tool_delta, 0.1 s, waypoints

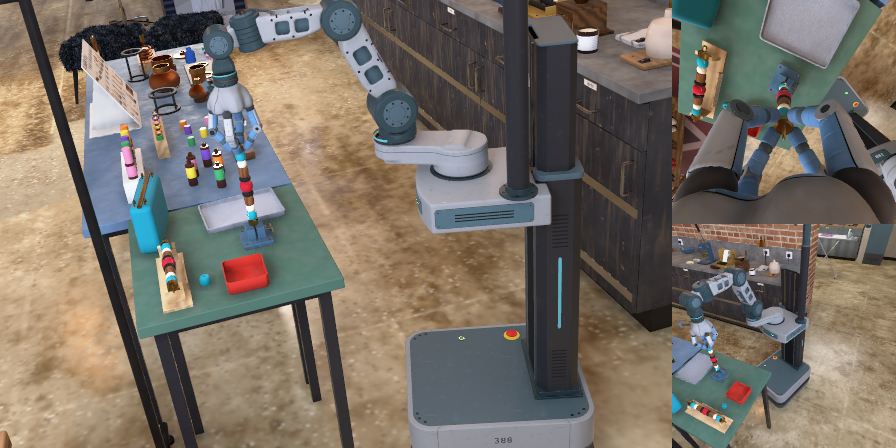R -335 743 1847, 0 100 0, 100 0 -8, 21, tips 0 -20 156, 20 0 156, 0 20 156, -20 0 156. Base. Camera 1013, -6 47 88, 99 12 0

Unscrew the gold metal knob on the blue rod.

R500500497500501501486t500505498i491498496m500491496r509498496 B500500500
